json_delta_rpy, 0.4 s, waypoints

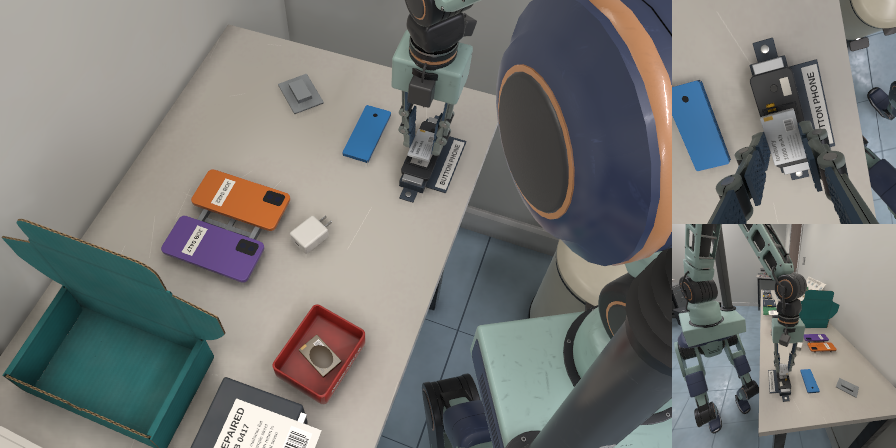R 438 162 67, 1 0 -100, -49 -87 -1, 33. Base. Camera -219 337 917, 52 -2 -85, -12 -99 -5

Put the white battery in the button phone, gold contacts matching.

{"arm": {"position": {"x": -0.7, "y": -1.2, "z": -10.0}, "rotation": {"roll": -0.3, "pitch": 0.3, "yaw": 0.1}, "grip": 0.18}, "base": {"forward": -0.3, "left": -0.2, "turn_left": 0.0}}
